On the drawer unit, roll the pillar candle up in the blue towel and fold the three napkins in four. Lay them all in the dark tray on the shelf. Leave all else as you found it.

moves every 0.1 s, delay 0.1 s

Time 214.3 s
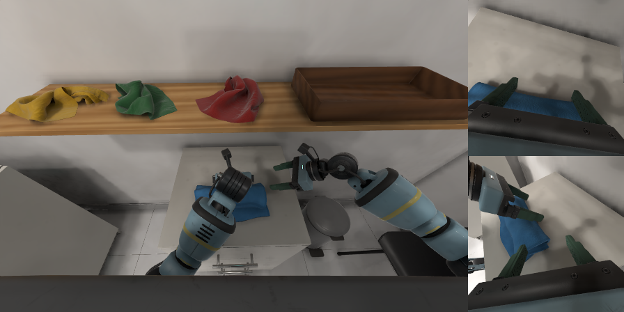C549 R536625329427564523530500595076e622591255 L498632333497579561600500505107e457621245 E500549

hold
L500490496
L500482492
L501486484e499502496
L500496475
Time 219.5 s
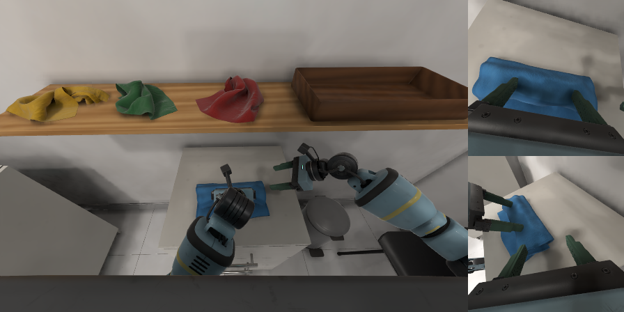C549 R536625329427564523530500595076e622592255 L499631319497579562600500505107e454624235 E500549

L500503521
L499503520
L499503513
hold
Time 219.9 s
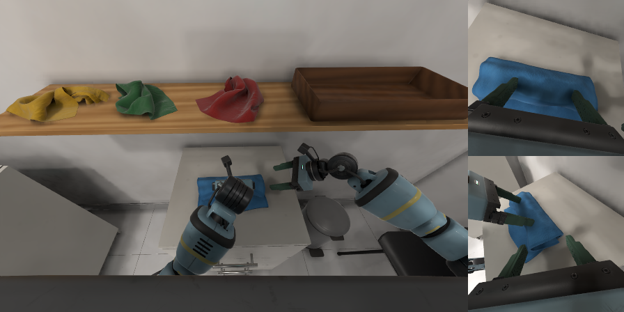C549 R536625329427564523530500595076e622592255 L498631328497579562600500505107e456622242 E500549

hold
hold
hold
L500495498
L500488493500500500500
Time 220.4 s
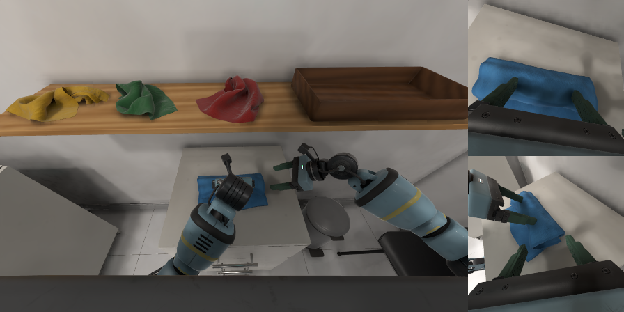C549 R536625329427564523530500595076e622592255 L498631328497579562600500505107e456622242 E500549

L499491485502501500500e495503493
L499498478504501500500e488507484
L498503475505501500500
L498505476504501500500
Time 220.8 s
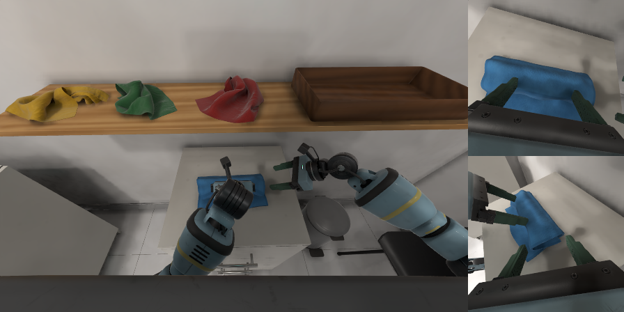C549 R536625329427564523530500595076e622591255 L498628322497577564600500504107e454624238 E500549

L499514484
L499523492501500500500
L499528496
L499527497
